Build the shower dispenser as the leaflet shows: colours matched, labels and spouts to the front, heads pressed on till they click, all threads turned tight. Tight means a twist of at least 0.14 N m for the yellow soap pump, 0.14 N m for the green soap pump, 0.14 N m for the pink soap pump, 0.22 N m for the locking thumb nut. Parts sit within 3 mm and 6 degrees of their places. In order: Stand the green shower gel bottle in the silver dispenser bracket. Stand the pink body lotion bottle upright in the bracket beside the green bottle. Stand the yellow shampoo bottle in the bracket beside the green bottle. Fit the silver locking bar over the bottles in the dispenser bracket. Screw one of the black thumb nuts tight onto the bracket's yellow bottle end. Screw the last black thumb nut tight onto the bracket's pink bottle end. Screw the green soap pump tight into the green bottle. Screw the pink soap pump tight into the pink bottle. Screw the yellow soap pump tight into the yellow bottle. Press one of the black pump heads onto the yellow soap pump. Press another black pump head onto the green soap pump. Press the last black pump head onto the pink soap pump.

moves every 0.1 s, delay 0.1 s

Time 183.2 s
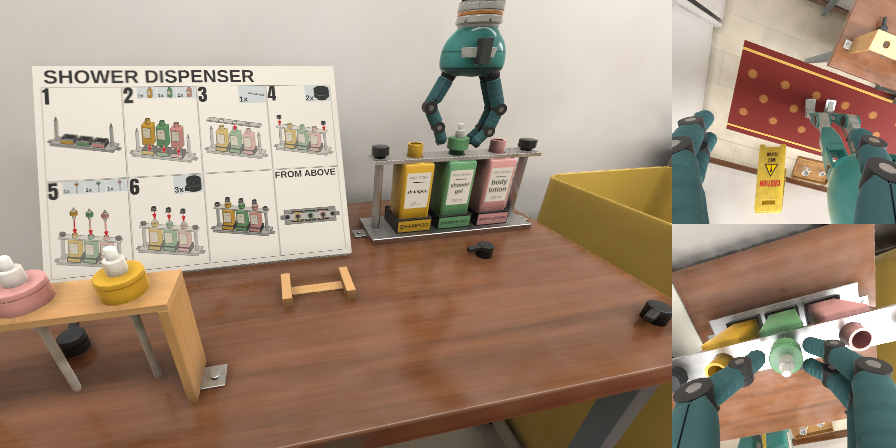C526 R546523378501600500600499500031t500476645i512524647m488524646e586461314 L387476238500600501589500545126t500575645i512426647m488426647e375451171 E473527

Rt500505500i500495500m500495500
Rt500499500i500495500m500501500
Rt500499500i500495500
Rt500505499i500498499m500495499
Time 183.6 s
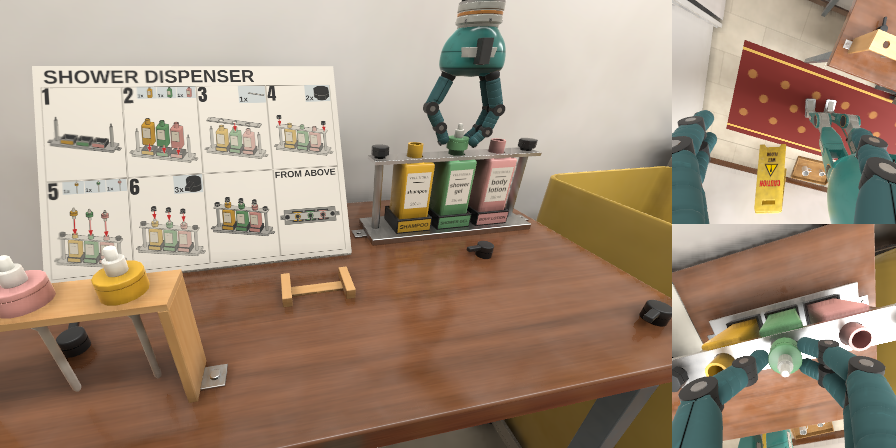C526 R546523378501600500600499500028t500476646i512520647m488523647e586461314 L387476238500600501589500545126t500575645i512426647m488426647e375451171 E473527

Rt500511497i500496498m500492498
R500500500500502501500t500508498i500498499m500494499
R500500500500514501500t500508497i500496498m500494498
R500500500500528500500t500508497i500494498m500493498
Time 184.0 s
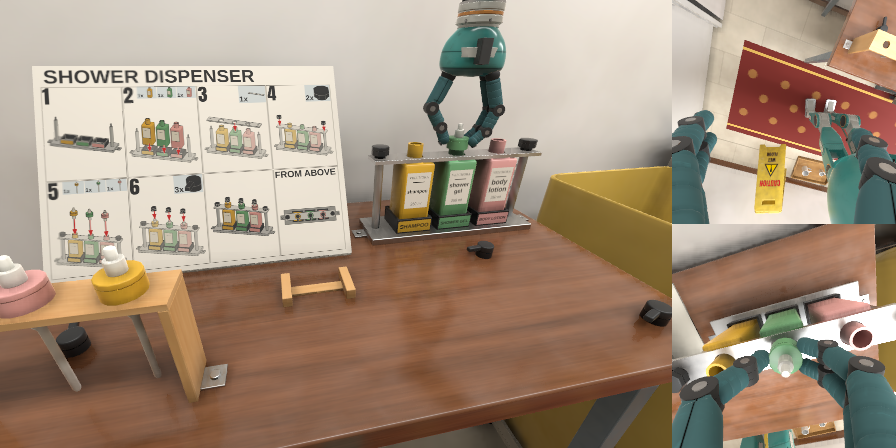C526 R546523378500600500600500492025t500478645i512520646m488522647e586461314 L387476238500600501589500545126t500575645i512426647m488426647e375451171 E473527

R500500500500542500500t500509497m500492498
R500500500500551500500
R500500501500556501500e499496500
R500500501500557501500t500509497i500493498
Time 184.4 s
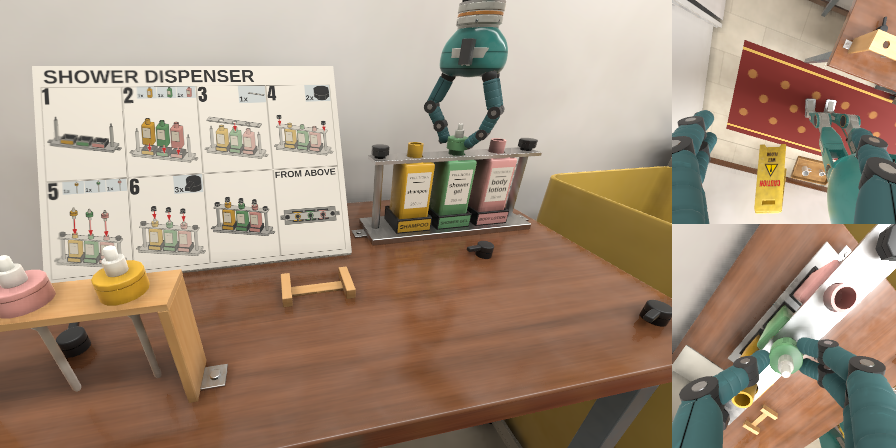C526 R546523378500600500569500428025t500479645i512520646m488521647e586460314 L387476238500600501589500545126t500575645i512426647m488426647e375451171 E473527

R501500500500557501500t500510497m500490497
R501500500499558501500t500512496i500491498m500489497
R500500500499558500500
R500500500500558500500
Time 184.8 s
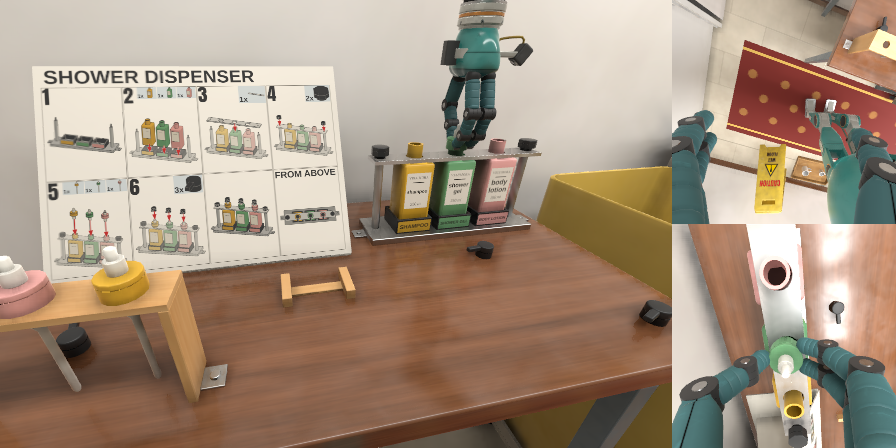C526 R547524378500600500491500400024t500479645i512520646m488521647e586460314 L387476238500600501589500545126t500575645i512426647m488426647e375452171 E473527

R500500500500557501500i500491497
R500500500500556501500
R500500500500550500500
R500500501500540500500
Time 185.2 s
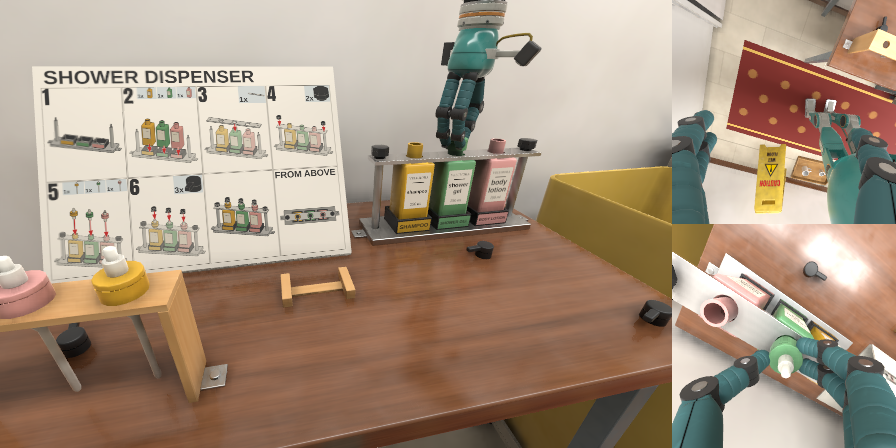C526 R547524378501600500422501438024t500479645i512520646m488521647e586460314 L387476238500600501589500545126t500575645i512426647m488426647e375452171 E473527

R500500501500523501500
hold
R500500501500501500500
hold
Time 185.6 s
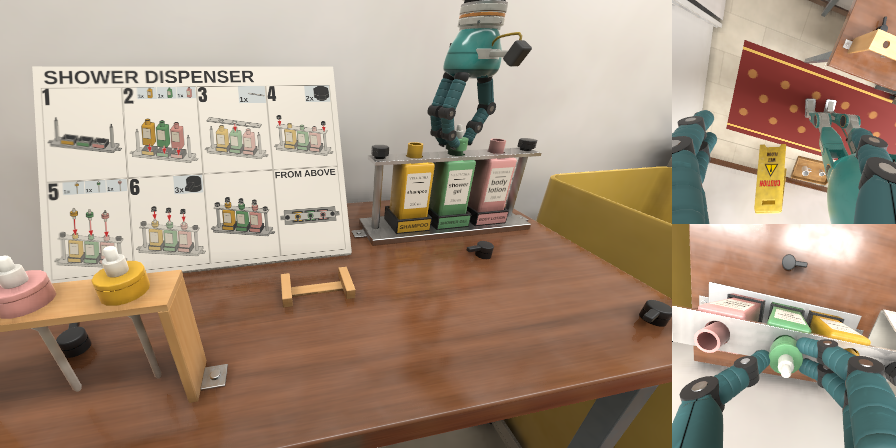C526 R547524377500600500411500455024t500479645i512520646m488521647e586460314 L387476238500600501589500545126t500575645i512426647m488426647e375452171 E473527

R500500501500501500500t500515495i500489497m500487496
R500500501500509500500t500520492i500486495m500483494
R500500501500520500500i500485495
R500500500500530500500t500521491i500484494m500482493
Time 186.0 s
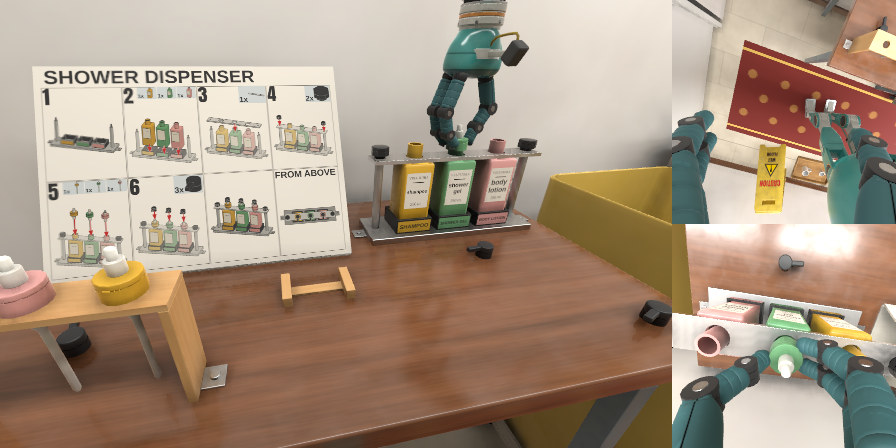C526 R547524377501600500405500469023t500479645i512520646m488521647e586460314 L387476238500600501589500545126t500575645i512426647m488426647e375452171 E473527

R500500500500537501500e500495500
R500500501500538501500
R500499501500535500500
R500500501500528500500
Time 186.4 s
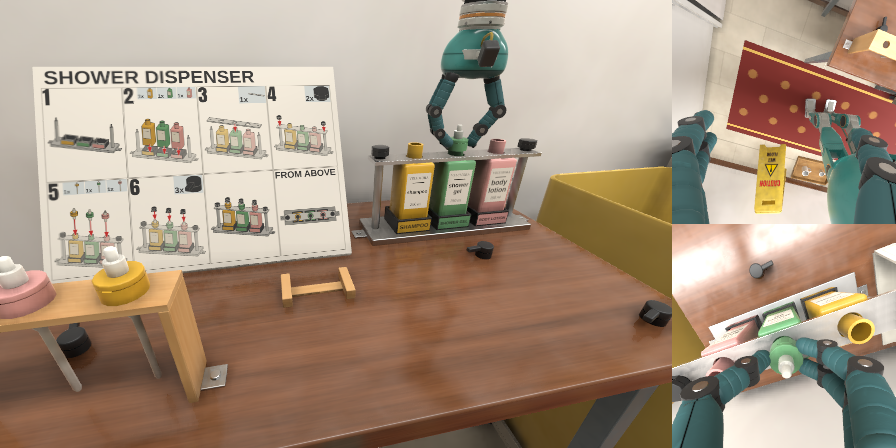C526 R547524377500600500402500522023t500480645i512519646m488521647e586458314 L387476238500600501589500545126t500575645i512426647m488426647e375452171 E473527

R500500501500521500500
R500500501500515500500
R500500501500511500500
hold
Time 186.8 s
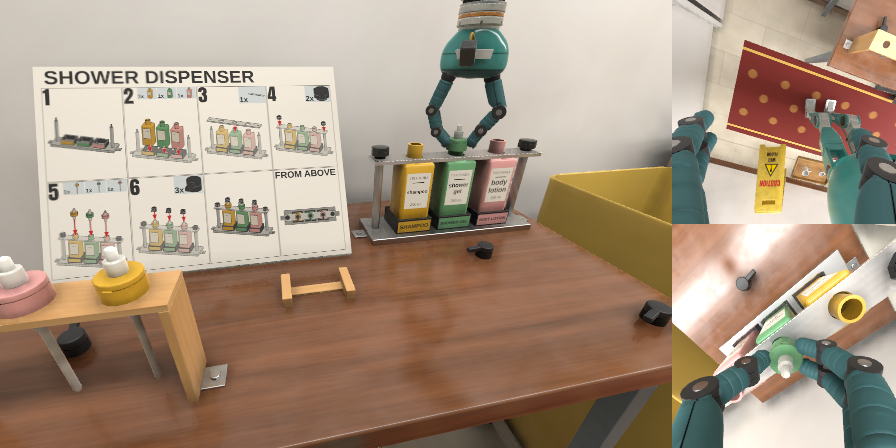C526 R547524377501600500410501544023t500479645i512518646m488521646e586458314 L386476238500600501589499545126t500575645i512426647m488426647e375452171 E473527

hold
R501500502501501500500
hold
hold
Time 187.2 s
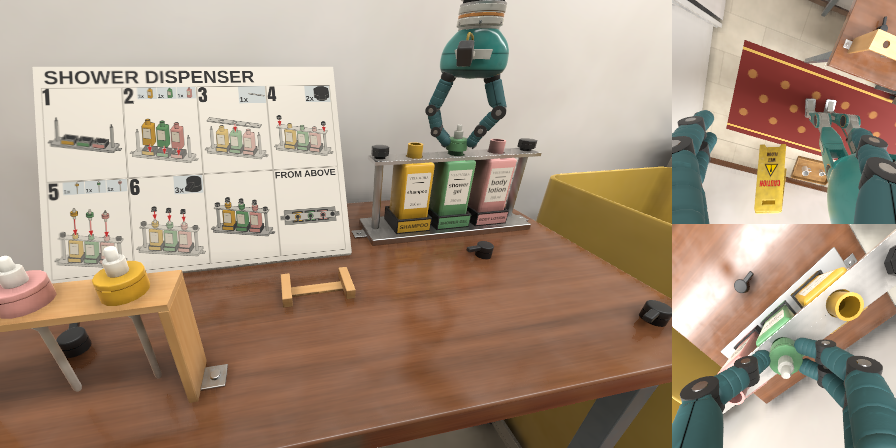C526 R547524377501600500411500545023t500479645i512518646m488521646e586458314 L387476238500600501589499545126t500575645i512426647m488426647e375452171 E473527

R501499502500498500500t500516494i500490496m500486495
R501499502500496500500t500505498i500497499m500495499
R501499502500497500500t500499500i500501500m500501500
Rt500498500i500502500m500502500
